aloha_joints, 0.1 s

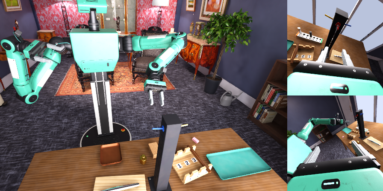R joints 26 34 26 140 -69 89 11, 374 -228 581, 30 93 -23, 89 -35 -29, 110. L joints 109 54 -120 111 -149 40 -85, 718 256 417, 85 -16 -50, -8 -98 19, 46. Torso joints 778. Camera 1297 -10 835, -81 27 -51, 29 96 5
[1.909, 0.937, -2.101, 1.936, -2.595, 0.707, -1.482, 0.42, 0.449, 0.599, 0.452, 2.447, -1.200, 1.548, 0.197, 1.00, 0.778]

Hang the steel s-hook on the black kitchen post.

done
